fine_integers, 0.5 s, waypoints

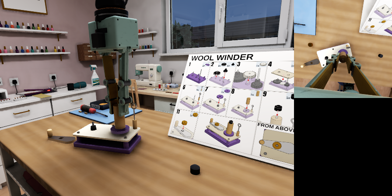R 637 54 125, 0 0 -100, -20 -98 0, 28. Base. Camera 208 -296 270, 84 49 -22, 50 -87 -4
63655,5363,12456,31236,-3082,-47,2846,0,0,0

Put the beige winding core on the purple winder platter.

63598,5327,12266,31226,-3219,-41,4576,-9,11,-2
